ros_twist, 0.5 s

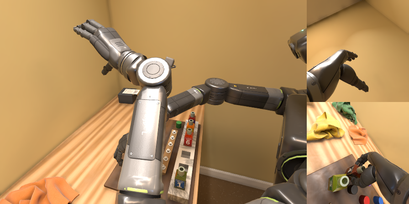R 525 272 85, 0 1 -100, 67 74 1, 45, tips 15 17 124, 23 77 125, 6 77 125, -10 40 66, -21 39 59. L 604 275 487, 94 0 -34, -34 0 -94, 96, tips 15 12 123, 21 -106 124, 4 -106 125, -13 -107 122, -28 -104 102. Camera 199 528 574, 55 -68 -49, -78 -62 -2

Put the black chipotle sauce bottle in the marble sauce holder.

right_twist: {linear: {x: 0.000, y: 0.000, z: -0.002}, angular: {x: 0.00, y: 0.00, z: 0.00}}
right_gripper: {position: 0.038}
right_thumb: {thumb_x: 0.000, thumb_y: -0.005, thumb_z: 0.001}
right_index: {index_x: 0.000, index_y: -0.003, index_z: 0.000}
right_middle: {middle_x: 0.000, middle_y: -0.004, middle_z: 0.002}
right_ring: {ring_x: 0.001, ring_y: -0.001, ring_z: 0.002}
right_little: {little_x: 0.001, little_y: 0.000, little_z: 0.002}
left_twist: {linear: {x: 0.000, y: 0.000, z: 0.000}, angular: {x: 0.00, y: 0.00, z: 0.00}}
left_gripper: {position: 0.096}
left_thumb: {thumb_x: 0.000, thumb_y: 0.000, thumb_z: 0.000}
left_index: {index_x: 0.000, index_y: 0.000, index_z: 0.000}
left_middle: {middle_x: 0.000, middle_y: 0.000, middle_z: 0.000}
left_ring: {ring_x: 0.000, ring_y: 0.000, ring_z: 0.000}
left_little: {little_x: 0.000, little_y: 0.000, little_z: 0.000}
